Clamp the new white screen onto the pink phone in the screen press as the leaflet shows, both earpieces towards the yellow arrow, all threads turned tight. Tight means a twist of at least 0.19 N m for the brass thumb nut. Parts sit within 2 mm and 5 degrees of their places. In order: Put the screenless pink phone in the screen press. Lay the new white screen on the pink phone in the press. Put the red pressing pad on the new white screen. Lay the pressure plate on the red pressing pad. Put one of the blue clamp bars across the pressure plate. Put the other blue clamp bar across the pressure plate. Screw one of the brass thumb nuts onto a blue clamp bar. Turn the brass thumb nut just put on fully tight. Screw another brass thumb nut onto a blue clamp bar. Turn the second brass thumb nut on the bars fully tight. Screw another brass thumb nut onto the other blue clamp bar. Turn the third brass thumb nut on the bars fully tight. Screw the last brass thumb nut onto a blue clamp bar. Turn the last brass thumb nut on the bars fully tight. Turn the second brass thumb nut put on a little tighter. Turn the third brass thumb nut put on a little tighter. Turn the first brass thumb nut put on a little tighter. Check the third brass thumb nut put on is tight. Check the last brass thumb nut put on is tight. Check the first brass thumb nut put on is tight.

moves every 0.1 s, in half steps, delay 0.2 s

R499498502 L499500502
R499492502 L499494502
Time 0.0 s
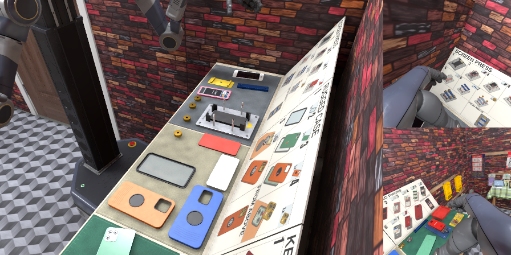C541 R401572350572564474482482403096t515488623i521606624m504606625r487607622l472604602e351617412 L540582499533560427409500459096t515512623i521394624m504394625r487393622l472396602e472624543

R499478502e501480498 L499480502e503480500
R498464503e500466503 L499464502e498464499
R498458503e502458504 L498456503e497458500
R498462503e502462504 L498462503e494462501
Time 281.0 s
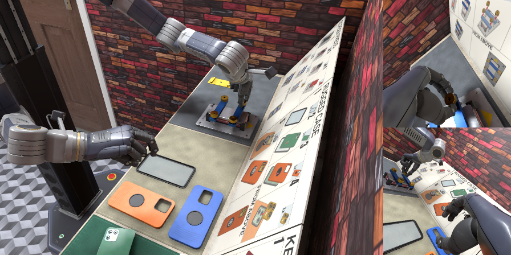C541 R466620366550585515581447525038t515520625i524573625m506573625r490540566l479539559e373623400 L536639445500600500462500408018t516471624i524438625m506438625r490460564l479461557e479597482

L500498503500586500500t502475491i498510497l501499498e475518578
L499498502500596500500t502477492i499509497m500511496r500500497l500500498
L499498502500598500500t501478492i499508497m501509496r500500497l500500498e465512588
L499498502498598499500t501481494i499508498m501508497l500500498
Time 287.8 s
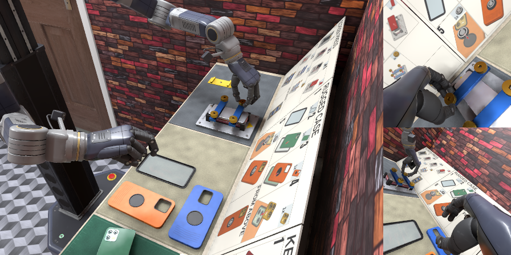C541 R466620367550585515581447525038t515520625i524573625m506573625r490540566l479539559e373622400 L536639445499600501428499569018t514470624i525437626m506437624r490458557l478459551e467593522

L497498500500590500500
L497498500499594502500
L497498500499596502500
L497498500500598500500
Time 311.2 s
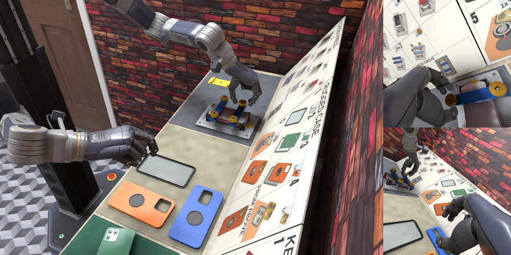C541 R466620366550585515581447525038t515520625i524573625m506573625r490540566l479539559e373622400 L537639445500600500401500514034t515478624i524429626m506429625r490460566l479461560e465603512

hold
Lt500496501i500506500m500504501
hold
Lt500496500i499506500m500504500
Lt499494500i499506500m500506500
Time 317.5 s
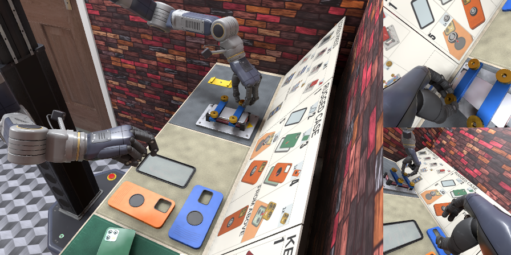C541 R466620366550585515581447525038t515520625i524573625m506573625r490540566l479539559e373622400 L536639445500600500448500585015t522469624i524438626m505439624r490460560l479461554e468594521

Lt493469486i496522491m501513493l500499498
L492498497500508500500t490469486m501512494
hold
Lt488469486r499499499l500499499
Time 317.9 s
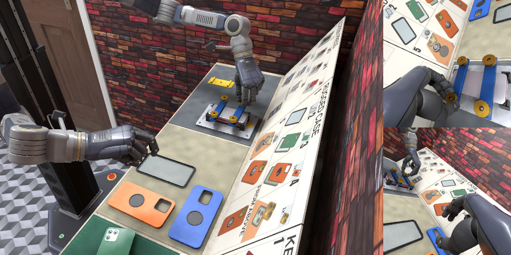C541 R466620367550585515581447525038t515520625i524573625m506573625r490540566l479539559e373623400 L537639445501600500470500595014t524468624i524437626m505441624r490460557l479460552e472591520

Lt492472488i497521492m500510494
Lt495487496i499510497m500505498r500499500
Lt500501500i499500500m500499500r501501501l500501501
Lt500502500i498497500m501498500
L494498498t500503500i499496500m501497500
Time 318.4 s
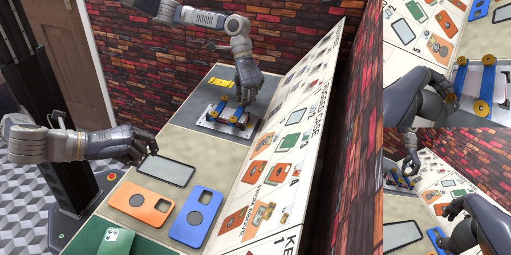C541 R466620367550585515581447525038t515520625i524573625m506573625r490540566l479539559e373623400 L537639445501600500470500596014t524468624i526438626m504440625r490459557l478459551e472591520

Lt500503500i500495500m500497500
Lt497508500i500491500m500492500r500500502l501500502
Lt494507500i499494499m501490500r499500504l501502503
Lt493505500m501493500r499501504l501501505
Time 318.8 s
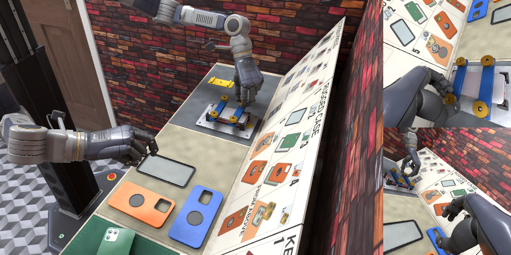C541 R466620366550585515581447525038t515520625i524573625m506573625r490540566l479539559e373623400 L536639445500600500471500596023t524472624i524432626m505436625r491460558l478460552e472591520

Lt494502500i500500499r499499505l500500503
L498498499500498500500m501501500l500500502
L498498499500476500500i500501500r500499503l500500502
L497500500500446500500t499500500r500500502
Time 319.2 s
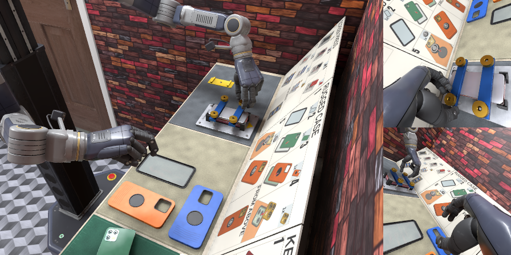C541 R466620367550585515581447525038t515520625i524573625m506573625r490540566l479539559e373623400 L536639445500600500471500596035t517478624i524428625m506428625r490460563l479461557e472591520

L497498500500428500500
L497496500500424500500r500500501l500500501
L498498499500422500500
L498500499500424500500
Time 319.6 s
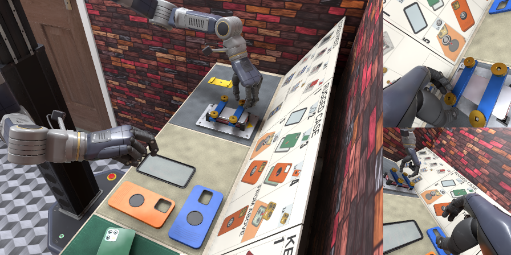C541 R466620367550585515581447525038t515520625i524573625m506573625r490540566l479539559e373623400 L536639445500600500435500576035t516478624i524429625m506429625r490460565l479461558e466596521

L498498499501446498500e496518478
L498498499501476498500
hold
hold
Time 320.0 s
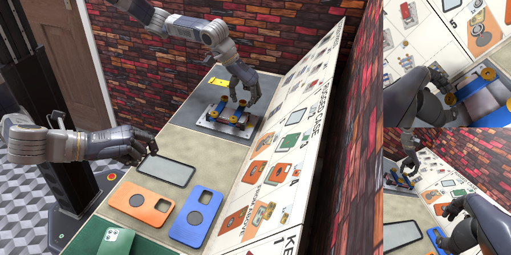C541 R466620366550585515581447525038t515520625i524573625m506573625r490540566l479539559e373623400 L536639445500600500408500539034t516478624i524429625m506429625r490460566l478462559e464600517

Li500501500m500501500
Lt499496500i500505500m500504500
hold
Li500505500m500505500
